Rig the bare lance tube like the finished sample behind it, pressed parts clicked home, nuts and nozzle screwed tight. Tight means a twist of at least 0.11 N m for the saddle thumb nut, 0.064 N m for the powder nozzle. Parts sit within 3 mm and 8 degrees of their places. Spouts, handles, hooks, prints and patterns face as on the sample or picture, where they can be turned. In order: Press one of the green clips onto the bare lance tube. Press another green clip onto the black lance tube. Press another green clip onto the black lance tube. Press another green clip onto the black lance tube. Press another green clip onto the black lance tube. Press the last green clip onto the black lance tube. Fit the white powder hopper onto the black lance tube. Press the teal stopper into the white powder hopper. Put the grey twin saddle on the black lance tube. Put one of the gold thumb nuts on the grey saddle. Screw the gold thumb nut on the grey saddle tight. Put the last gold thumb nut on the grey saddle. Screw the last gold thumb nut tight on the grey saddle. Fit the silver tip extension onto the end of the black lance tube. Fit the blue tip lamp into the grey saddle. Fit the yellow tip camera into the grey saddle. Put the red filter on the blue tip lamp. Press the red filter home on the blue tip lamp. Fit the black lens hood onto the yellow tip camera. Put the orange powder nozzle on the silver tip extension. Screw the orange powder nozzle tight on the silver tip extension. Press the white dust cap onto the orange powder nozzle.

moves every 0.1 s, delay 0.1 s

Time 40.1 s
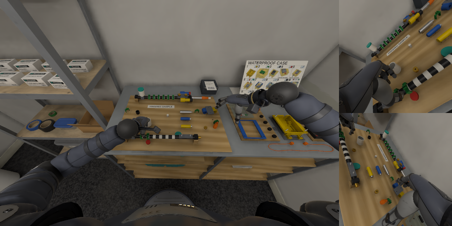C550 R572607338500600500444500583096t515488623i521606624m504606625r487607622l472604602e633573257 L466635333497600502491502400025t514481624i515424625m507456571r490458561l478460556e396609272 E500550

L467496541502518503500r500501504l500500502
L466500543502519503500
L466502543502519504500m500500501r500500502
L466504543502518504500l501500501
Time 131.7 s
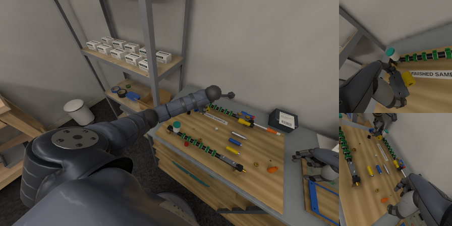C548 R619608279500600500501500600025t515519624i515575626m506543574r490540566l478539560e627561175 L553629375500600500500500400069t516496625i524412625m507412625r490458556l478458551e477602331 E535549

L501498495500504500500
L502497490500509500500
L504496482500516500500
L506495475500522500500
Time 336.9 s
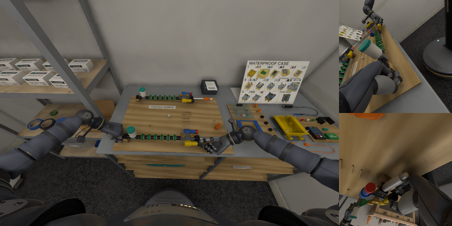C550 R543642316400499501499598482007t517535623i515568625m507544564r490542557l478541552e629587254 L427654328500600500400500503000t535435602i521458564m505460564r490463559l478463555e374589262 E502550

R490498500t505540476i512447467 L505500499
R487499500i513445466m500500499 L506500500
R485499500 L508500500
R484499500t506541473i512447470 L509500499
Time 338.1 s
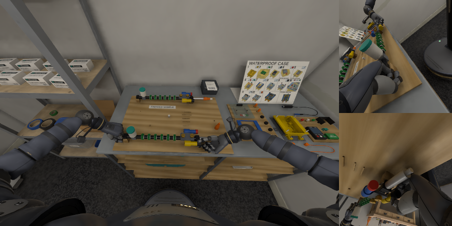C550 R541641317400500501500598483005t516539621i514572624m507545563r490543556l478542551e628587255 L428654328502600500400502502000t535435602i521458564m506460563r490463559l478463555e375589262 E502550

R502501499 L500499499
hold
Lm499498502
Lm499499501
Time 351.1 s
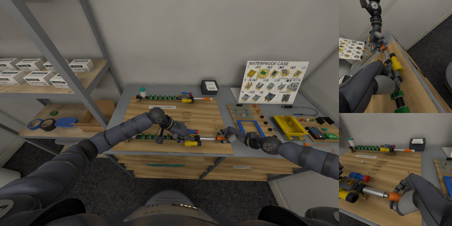C550 R571645324435576500504503600009t515531624i516564625m506545563r490542556l478541551e638566244 L514643323502600504400502503000t535435602i521458564m505460563r490463559l478463555e419608293 E502550

R495503500
R493502500500500501500e500502505 Lm500498505
R493502501e500502504
R495501502e499504502
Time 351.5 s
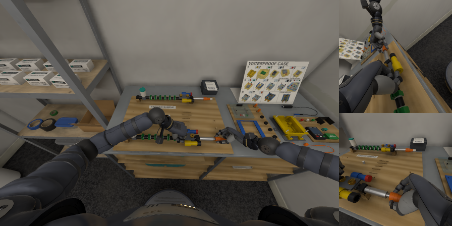C550 R568645324435576500504503600009t515531624i516564625m506545563r490542556l478541551e638567245 L514643323502600504400502503000t535435602i521458564m505460563r490463559l478463555e418608293 E502550

R498501501e500502501
hold
hold
hold
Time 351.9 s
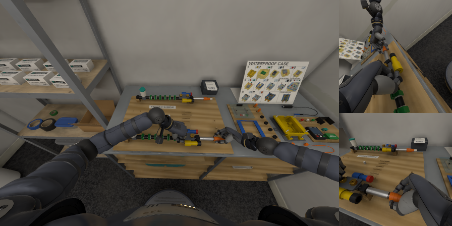C550 R567645324435576500504503600009t515531624i516564625m506545563r490542556l478541551e638567245 L514643323502600504400502503000t535435602i521458564m505460564r490463559l478463555e418608293 E502550

R501501502493500500500
R501501503485500500500
R501501504478500500500 Lm501497504
R501501504472500501500e495503522
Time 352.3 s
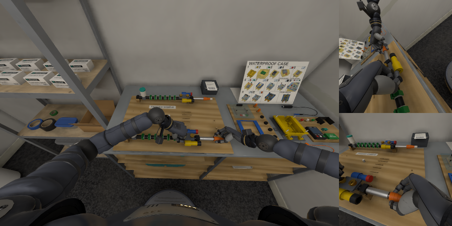C550 R567645324435575489504518598009t515531624i516564625m506545563r490542556l478541551e637567249 L514643323502600504400502503000t535435602i521458564m505460564r490463559l478463555e418608293 E502550

R501502505470500501500t502509498i501491498r499501500
R501502505470500501500t502510497i501490497 Lm500498504
R501502504469500501500
R501503504469499501500
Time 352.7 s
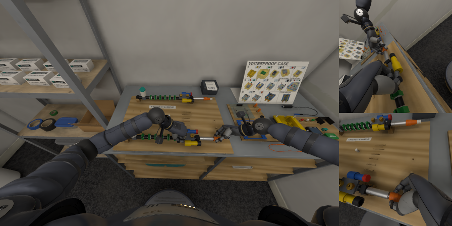C550 R567645324433562459504558581008t515531624i515564625m506545563r490543556l478541551e633571261 L514643323502600504400502503000t535435602i521458564m506459564r490463559l478463555e418608293 E502550

R501503504471499501500 Lm499498505
R501503504473500500500
R501503503478500500500
R501502502484499500500
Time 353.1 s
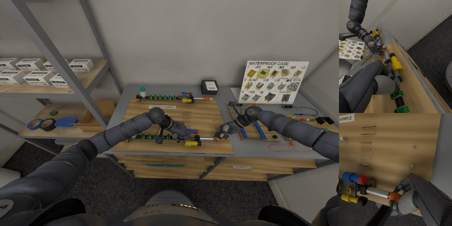C550 R567645325432541439502584554008t515532624i515564625m506545563r490543556l478541551e627575271 L514643323502600504400502503000t535435602i521458564m506460564r490463559l478463555e418608293 E502550

R501501501491500500500
R501501501497500500500
hold
Lm500498504
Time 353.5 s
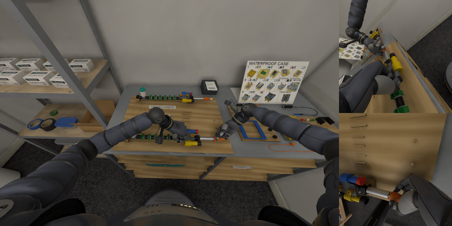C550 R567645325433531433502591541009t515532624i515565625m506545563r490543556l478541551e624577276 L514643323502600504400502503000t535435602i521458564m505460564r490463559l478463555e418608293 E502550

Rt501506498i501491498
R501501502t500502500i500497500
R502501502t500499500i500501500
Rt500498500i500502500
R502501502t500497500i500503500
R505499505t500497500i500503500
R508497508
R513495513501499500500t500496500m500499504r500499502l500499502 Lm500499504
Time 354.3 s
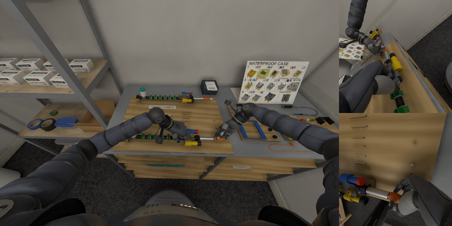C550 R568645325433531433502591541013t514528624i515568625m506545563r490543556l478541551e624577277 L514643323502600504400502503000t535435602i521458564m505460564r490463559l478463555e418608293 E502550

R516492517502497501500t500496500i500501500m500498507r500498506l501498505
R513490514506492501500m500498508r500499505l500499504
R507489508511487502500t500497500i500501500m500500503r500499503e501491503
R502488502516482503500m500500502r500500502l500500502 Lm500498504
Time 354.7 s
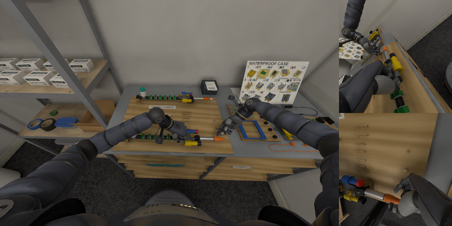C550 R573641331436534431499589545017t514525624i515570625m506543569r490541561l478540555e622576279 L514643323502600504400502503000t535435602i521458564m505460564r490463559l478463555e418608293 E502550

R498490498519479503500m500500502r500500502
R496492496520478503500m500500502r500500502
R496493495519478503500m500500502r500500502l501500502
R496495494519478504500m500501502r500500502
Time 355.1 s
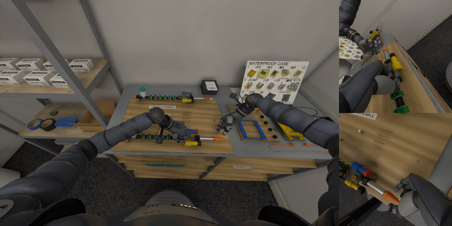C550 R573637330459554426476572566019t514523624i515571625m507543572r490541563l478540557e625572277 L514643323502600504400502503000t535435602i521458564m505460564r490463559l478463555e418608293 E502550

R496496494519477504500
R496497494519477504500r500500501l500500501 Lm500497503
R496497494518478504500m500500501r500499501
R497498494518478504500
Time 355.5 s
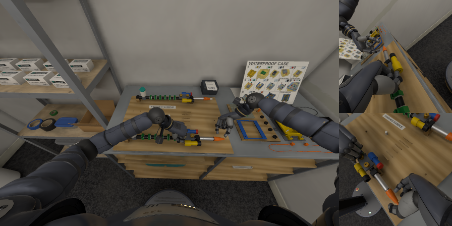C550 R572635327480573434449549570020t514523624i515571625m507543573r490541565l478540559e628571272 L514643323502600504400502503000t535435602i521458564m505460564r490463559l478463555e418608293 E502550

R497499494518477505500
R497500493518477505500e506496490
R497500493518477505500
R497501493518477504500 Lm500498504
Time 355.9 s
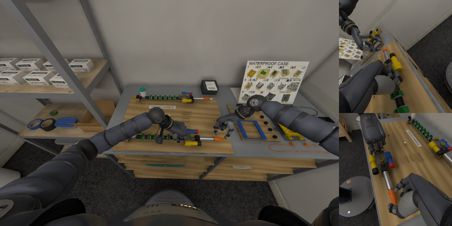C550 R570635324495588453424527559019t514523624i515571625m507543574r490540566l478540559e631570267 L514642323502600504400502503000t535435602i521458564m506459563r490463559l478463555e418608293 E502550

R498503492518476504500
R498504493517476505500 Lm500499505
R498505493517477505500
R499506493517477504500
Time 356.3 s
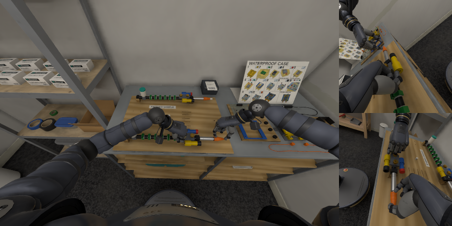C550 R569636322502597477406509532019t514523624i515571625m507543574r490540566l478540559e633570262 L514642323502600504400502503000t535435602i521458564m506460564r490463559l478463555e418608293 E502550

R499507494515479504500
R500507496511484503500
R501505498507489502500 Lm499498504
R501503500
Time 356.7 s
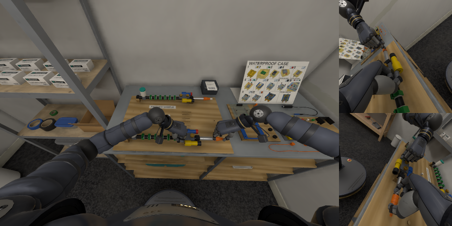C550 R568638320501600497400501508019t514523624i515571625m507543574r490540566l478540559e634570259 L514642323502600504400502503000t535435602i521458564m506460564r490463559l478463555e418608293 E502550

R501502501501499501500
hold
hold
Lm501497503
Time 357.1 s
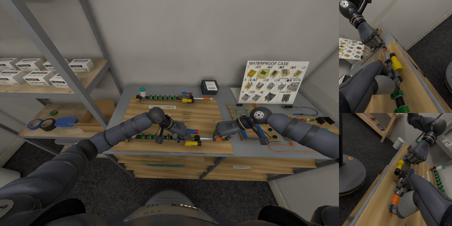C550 R568639319500600500400500504019t514523624i515571625m507543574r490540566l478540559e634570258 L514642323502600504400502503000t535435602i521458564m505460564r490463559l478463555e418608293 E502550

hold
R501501502
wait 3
R507505503
R512508506 Lm500499504
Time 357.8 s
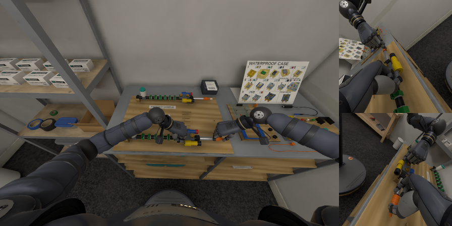C550 R568639320500600500400500504019t514523624i515571625m507543574r490540566l478540559e634571259 L514642323502600504400502503000t535435602i521458564m506459563r490463559l478463555e418608293 E502550

R510505507
R504500507
R502498509t501500501
R502499511
